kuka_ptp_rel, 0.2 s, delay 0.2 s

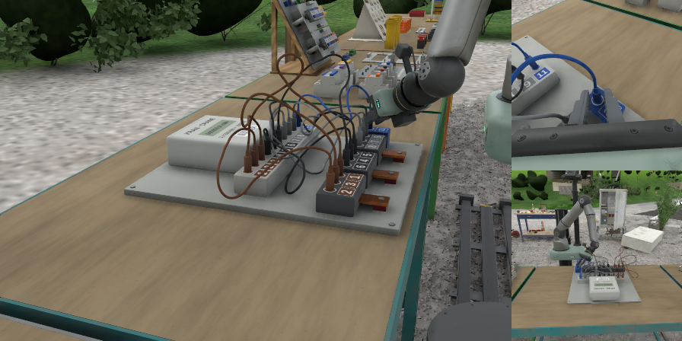R joints -71 38 -13 130 -64 54 162, 364 193 869, 59 -58 -55, -70 -71 0, 21. Torso joints 503. Base. Camera 195 1307 1170, 34 -87 -35, -93 -36 -1

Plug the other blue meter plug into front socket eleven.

PTP_REL {A1 -0.86, A2 -2.22, A3 0.89, A4 -0.22, A5 2.17, A6 2.23, A7 -1.98}
